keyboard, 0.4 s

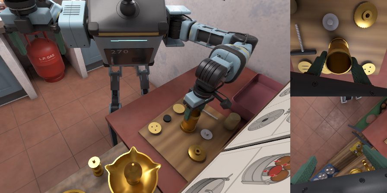R -314 305 469, 0 100 0, 99 0 11, 110. L 213 520 393, 0 100 0, -85 -1 -53, 55. Base. Camera 628, 3 74 68, 100 -5 0

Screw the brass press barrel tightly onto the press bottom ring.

L> a1 e49 x10
